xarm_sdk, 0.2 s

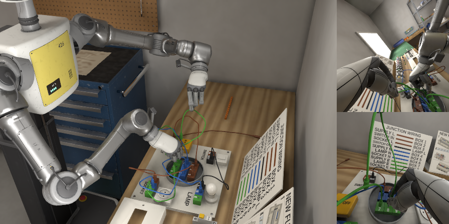R 570 44 87, 10 35 -93, 97 -23 2, 0, tips 17 39 134, 18 59 136, 7 48 68, -11 47 60. L 613 109 269, 8 -33 -94, -20 92 -34, 0, tips 19 -46 123, 20 -58 124, 7 -49 67, -11 -47 60. Base. Camera 912 -895 966, -30 77 -56, 94 35 -3
right.set_servo_cartesian([570.4, 44.2, 86.6, 178.5, -21.2, 77.5])
right.set_gripper_position(0)
right.move_thumb(16.7, 38.8, 133.7)
right.move_index(17.7, 59.3, 135.9)
right.move_middle(7.1, 48.4, 68.0)
right.move_ring(-11.2, 47.1, 60.2)
left.set_servo_cartesian([613.2, 108.7, 269.4, -160.2, 0.1, -167.4])
left.set_gripper_position(0)
left.move_thumb(18.8, -45.8, 122.8)
left.move_index(19.8, -57.7, 123.8)
left.move_middle(6.6, -48.6, 67.3)
left.move_ring(-10.6, -47.0, 60.1)
base.move(0.0, 0.0, 0.0)

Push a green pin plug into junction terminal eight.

right.set_servo_cartesian([570.2, 44.6, 86.9, 178.5, -21.2, 77.6])
right.move_thumb(21.5, 76.3, 114.8)
right.move_index(25.6, 20.7, 113.6)
right.move_middle(7.1, 48.1, 67.6)
right.move_ring(-11.2, 47.2, 60.2)
left.set_servo_cartesian([613.2, 109.0, 269.9, -160.2, 0.1, -167.4])
left.set_gripper_position(3)
left.move_thumb(20.8, -61.8, 114.8)
left.move_index(22.2, -43.9, 115.7)
left.move_ring(-10.6, -47.0, 60.2)
